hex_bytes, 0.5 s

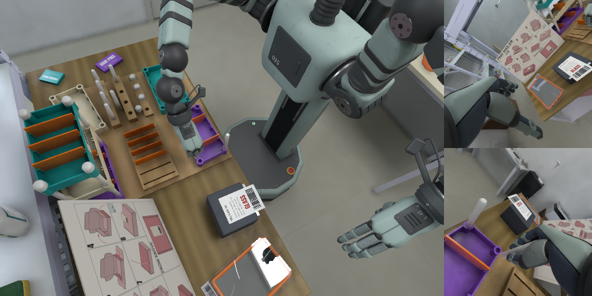R -26 670 320, 3 100 3, 46 1 -89, 5, tips 12 29 105, 18 48 106, 3 45 105, -10 41 102. L 300 459 70, 0 100 0, 84 0 54, 81, tips 13 10 103, 18 -89 104, 3 -89 105, -11 -90 102. Base. Camera 1576, 7 90 44, 100 -8 0

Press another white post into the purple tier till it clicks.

85289E8D2812805802FFF8008008008008008008008008008008008008047FF7FF800800800000800800800800800800800800800800800800800800800
